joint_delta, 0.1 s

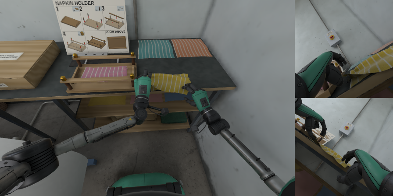R joints -5 36 -12 97 18 20 13, 534 -242 -16, 81 27 -52, 49 18 85, 50, tips 15 14 125, 24 80 126, 6 80 125, -10 40 66, -22 39 59. L joints 44 19 -75 88 -64 -59 104, 589 -44 41, 85 -14 -50, -50 6 -87, 40, tips 15 -20 125, 24 -74 125, 6 -74 125, -10 -40 66, -22 -40 60. Torso joints 225. Base. Head -4 44. Camera 144 -6 468, 61 -5 -79, -7 -100 1

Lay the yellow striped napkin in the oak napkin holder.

R497494505503500495495495t500506500i500496500m500496500r500500500l501501500 L499498503503509497490495t500494500i500504500m500504500r500499500l501501500 B500500500
